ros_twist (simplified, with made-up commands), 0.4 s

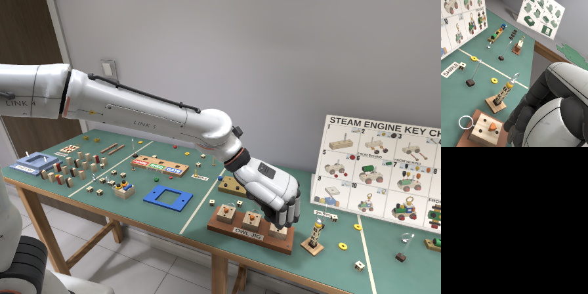R 355 -504 91, 7 -16 -99, -19 -97 14, 0, tips 30 63 114, 25 68 177, 9 61 106, -14 57 94, -32 55 85. Camera -124 -455 530, 87 19 -45, 23 -97 2

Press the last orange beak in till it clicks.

twist: {linear: {x: 0.041, y: -0.008, z: -0.017}, angular: {x: 0.00, y: 0.00, z: 0.00}}
gripper: {position: 0.000}
thumb: {thumb_x: 0.000, thumb_y: 0.000, thumb_z: 0.000}
index: {index_x: 0.000, index_y: 0.000, index_z: 0.000}
middle: {middle_x: 0.000, middle_y: 0.000, middle_z: 0.000}
ring: {ring_x: 0.000, ring_y: 0.000, ring_z: 0.000}
little: {little_x: 0.000, little_y: 0.000, little_z: 0.000}
